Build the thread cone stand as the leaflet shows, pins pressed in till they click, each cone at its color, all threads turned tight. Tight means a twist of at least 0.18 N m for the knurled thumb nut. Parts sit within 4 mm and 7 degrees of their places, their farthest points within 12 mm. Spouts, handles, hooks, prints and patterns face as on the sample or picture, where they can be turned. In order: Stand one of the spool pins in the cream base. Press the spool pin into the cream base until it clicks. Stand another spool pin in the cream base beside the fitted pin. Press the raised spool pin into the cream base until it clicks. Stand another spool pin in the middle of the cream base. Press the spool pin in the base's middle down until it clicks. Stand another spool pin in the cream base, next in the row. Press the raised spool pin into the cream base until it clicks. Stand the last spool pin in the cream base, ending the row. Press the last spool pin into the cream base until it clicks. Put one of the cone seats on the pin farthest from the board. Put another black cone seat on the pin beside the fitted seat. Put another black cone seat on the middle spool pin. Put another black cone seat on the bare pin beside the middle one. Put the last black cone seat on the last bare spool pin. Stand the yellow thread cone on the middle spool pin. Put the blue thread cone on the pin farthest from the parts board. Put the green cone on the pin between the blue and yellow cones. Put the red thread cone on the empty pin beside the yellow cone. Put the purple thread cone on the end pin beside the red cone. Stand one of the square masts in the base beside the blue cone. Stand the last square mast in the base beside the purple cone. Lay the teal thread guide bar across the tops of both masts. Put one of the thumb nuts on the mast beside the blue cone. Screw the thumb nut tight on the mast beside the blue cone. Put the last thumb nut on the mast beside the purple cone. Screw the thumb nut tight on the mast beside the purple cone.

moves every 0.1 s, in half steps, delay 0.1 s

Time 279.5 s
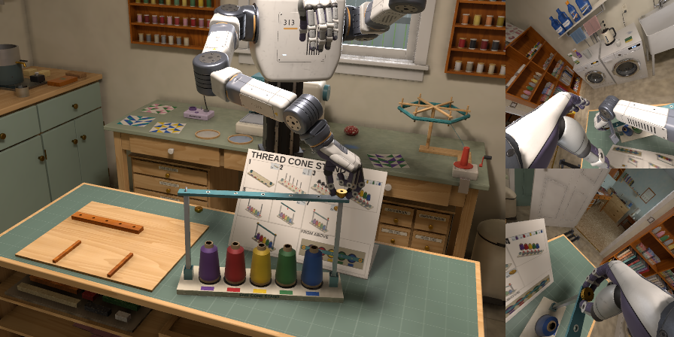C524 R557636530500600501598500482021t515528625i524564625m506565626r490541566l479539559e474578587 L535550554500600500484500599096t515512623i521394624m504394625r487393622l472396602e605526608

R500500500500566500500t502515496i499492498m499491497r500500497
R501500503500570500500r500500497l501501497e482494502
R501500503500574500500e495534508
R500500500500580500500t503516495r500500497l500500498e511548509
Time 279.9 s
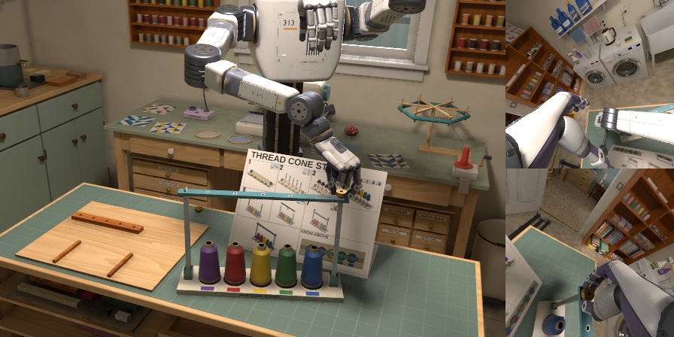C524 R557636530499600500580501440019t514530624i524563625m506564625r490540562l479539556e469574587 L534550554500600500484500599096t515512623i521394624m504394625r487393622l472396602e605526609

R501500498500588500500t503517495i498492498l500500498
R501500498500594500500r500501497l500500498
R501500498500596500500l500501498
R501500498499598502500i499491497r500501498
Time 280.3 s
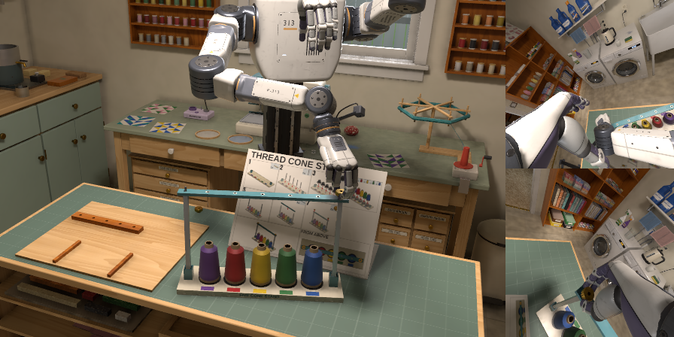C524 R557636530500600501528501404019t515530624i524563626m506564625r490541559l479540553e474582588 L534550554500600500484500599096t515512623i521394624m504394625r487393622l472396602e605526609

R503500499499600502500e593498501
R503500499500598500500
R500500500502596501500r500501499l500501499e605490511
R501500503502598501500e613478516
